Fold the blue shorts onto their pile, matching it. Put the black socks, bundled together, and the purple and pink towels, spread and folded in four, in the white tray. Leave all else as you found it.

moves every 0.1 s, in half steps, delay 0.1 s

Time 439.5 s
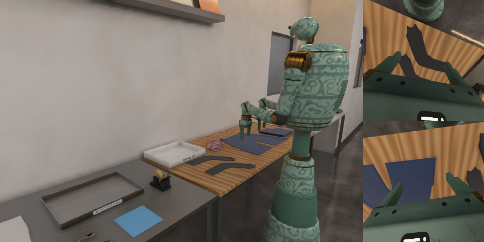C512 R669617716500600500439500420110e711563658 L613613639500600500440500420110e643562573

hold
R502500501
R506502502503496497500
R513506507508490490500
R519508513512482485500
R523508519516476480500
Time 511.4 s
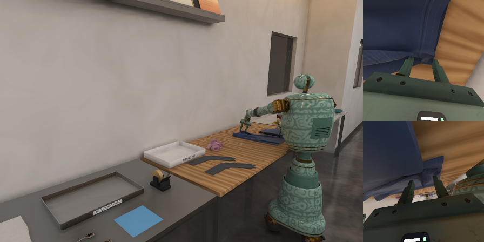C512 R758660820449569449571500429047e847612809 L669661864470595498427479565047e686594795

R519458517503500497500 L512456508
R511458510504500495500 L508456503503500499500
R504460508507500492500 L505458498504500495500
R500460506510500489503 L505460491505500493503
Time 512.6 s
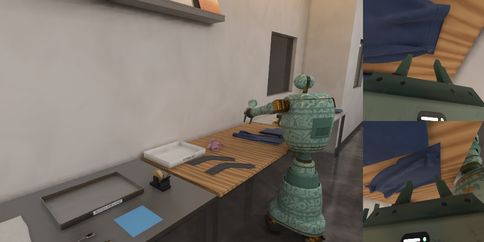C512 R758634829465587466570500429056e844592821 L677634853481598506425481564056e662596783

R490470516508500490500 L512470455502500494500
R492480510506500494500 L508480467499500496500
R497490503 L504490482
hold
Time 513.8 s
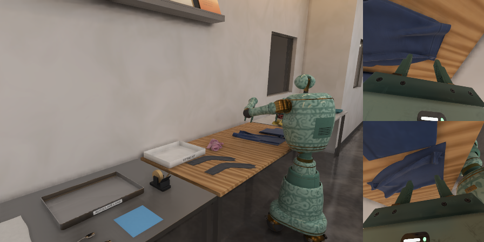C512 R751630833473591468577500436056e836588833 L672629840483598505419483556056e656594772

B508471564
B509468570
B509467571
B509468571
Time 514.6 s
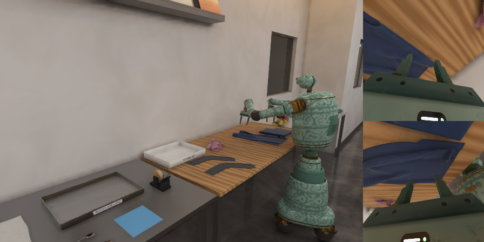C512 R730630835488591459596500471056e807588867 L655630810482598498404483520056e666594741

B503487527
B501494513
hold
hold
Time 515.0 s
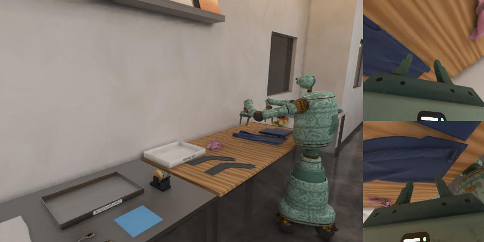C512 R727630834490591459597500476056e803588871 L653630806482598497403483515056e668594737

hold
L502500501
hold
hold
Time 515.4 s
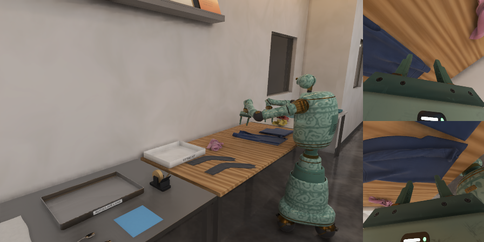C512 R727630834490591459597500476056e803588871 L653630806482598497403483515056e668594737

R494500498502502501503 L505500498503504497503
R489500496503504499506 L511500498506508494505
R481504493505506498500 L518504498510514491500
R477508494507508498503 L524508498512516489503
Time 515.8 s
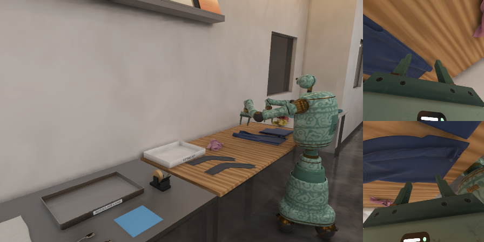C512 R724630833489592461596500473062e800587870 L656630806487599503403486520061e668596735

R475512493507508498500 L528512499515518488500
R477514494508508496504 L525516500515518488500
R477516494507508498500 L525520500513518488500
R476520496507508498503 L527522501513518488504
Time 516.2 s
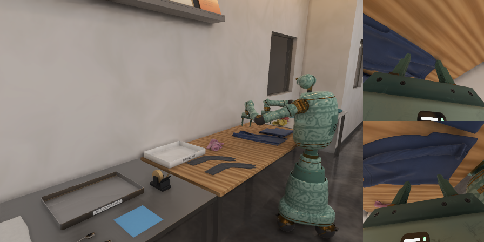C512 R719633832489594467595499467069e795588868 L661634806497599515406492533064e669602729

R479526495507508498500 L529524502513518488500
R479528493507510498503 L529526502515518488503
R479528493507510498500 L527528503515518488500
R481530493507508498503 L527530503513518488500
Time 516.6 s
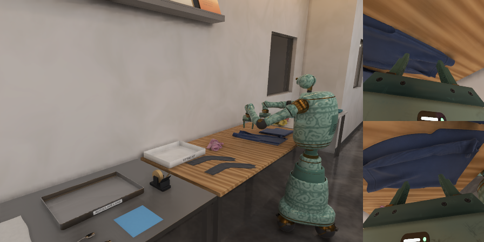C512 R714640831489595472592499461075e790590865 L667640806509597525411496545071e673610725

R481534493507508498500 L528532504513518488500
R480536495507508498503 L528534504515518488505e527540488
R483536494507508498500 L528534504515518488500e529540489
R483536494507508498500 L528536504513518488500
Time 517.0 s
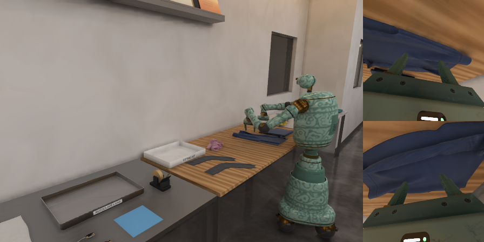C512 R710648830490597478589500455081e785593861 L673648807522592533418499557076e678618722

R483538494507506498500 L528536506512514489500
R483542494505506498500 L526540505509510493500
R486550493 L526548505504506495500
R486556493502500501503 L525552507
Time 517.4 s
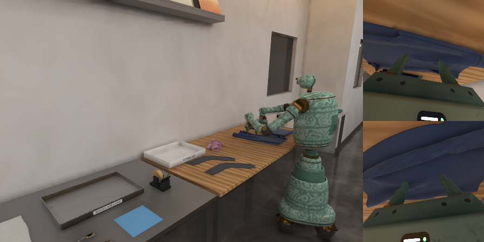C512 R706658829491598482588499452081e781597856 L679657808530588536423500564076e683624721

R489548494 L520544505
R493534495499500502500 L512530502
R497518497 L508516501
hold
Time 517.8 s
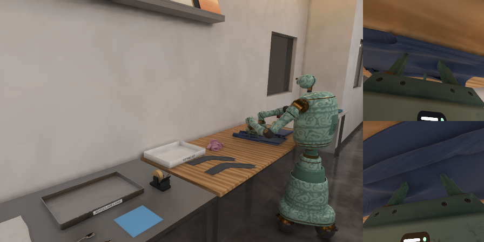C512 R704666828490598482588500452084e779602853 L682665809530588536423500564076e687628721

hold
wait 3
L500500500
L500504500
L500506500
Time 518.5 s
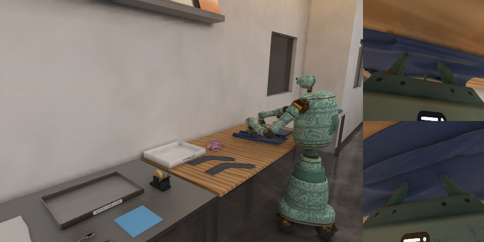C512 R704666828490598482588500452084e779602853 L682665809530588536423500564076e687628721

L501508498
L503508499
L502508501
L500506500
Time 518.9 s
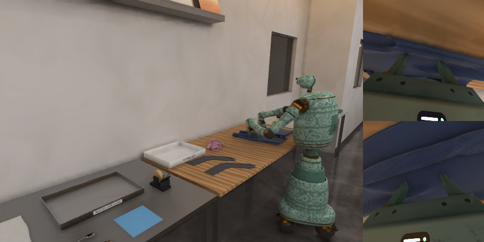C512 R704666828490598482588500452084e779602853 L682667809530588536423500564076e688628721

L501506498
L501508498
L500508500
L500508500
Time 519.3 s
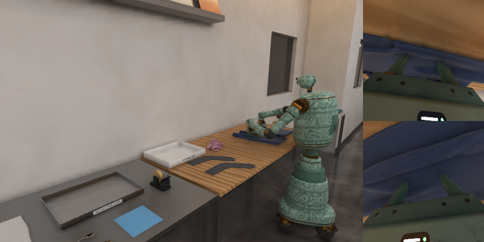C512 R704666828490598482588500452084e779602853 L682668809530588536423500564076e688629721

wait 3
R500500500
R500502500 L500510500
L500508500
hold
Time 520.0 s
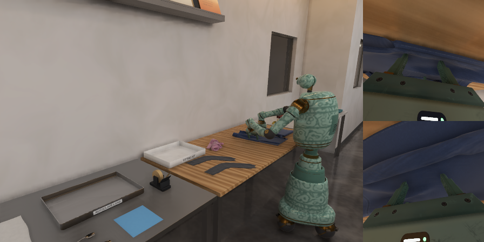C512 R704666828490598482588500452084e779602853 L682668809530588536423500564076e688629721

R500502500
R501502503
R503502510503500499500
R507502517
R512502521503500499500
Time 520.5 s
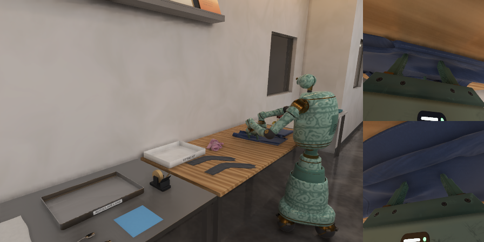C512 R705667829490598483588500452084e780602853 L682668809530588536423500564076e688629721

R515502524503500497500
R514502526503500497500
R514502526503500499500
R514502526504500499500
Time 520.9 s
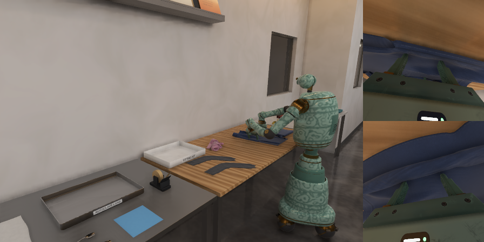C512 R708667834492598485588500452084e783601856 L682668809530588536423500564076e688629721

R514502526505500498497
R514502526503500497496
R514502526503500497500
R514502526503502497503
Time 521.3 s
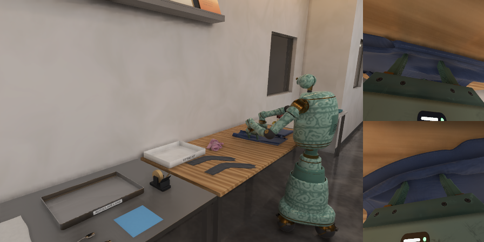C512 R711668840493599488588500452080e785601858 L682668809530588536423500564076e688629721

R512502526505500498500
R512502526
R514502526503500499500
R514502526503502497500
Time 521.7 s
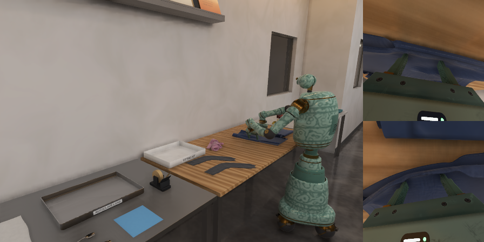C512 R714668846495599490588500452083e788600860 L682668809530588536423500564076e688629721

R514502526505500498500
R514502526505500498500
R514502526
R512502526503500499500
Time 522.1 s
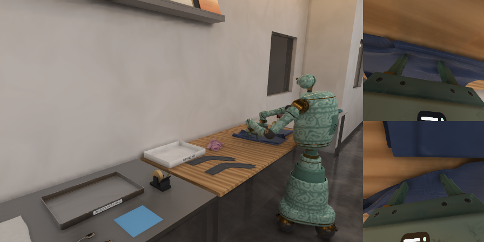C512 R718669852496600493587500451083e790600861 L682668809530588536423500564076e688629721

R511502523503500497500
R509502518
R505502510503500499500
hold
